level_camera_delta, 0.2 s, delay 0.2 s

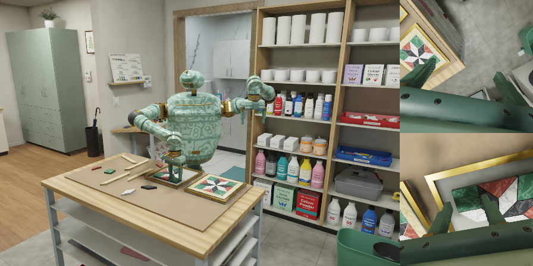R -136 622 1419, 0 100 0, -83 0 55, 55. L 297 338 1519, 0 100 0, 99 0 13, 110. Base. Camera 1555, 0 26 97, 100 0 0

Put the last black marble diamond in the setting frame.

R466479484500519500493 L500500500
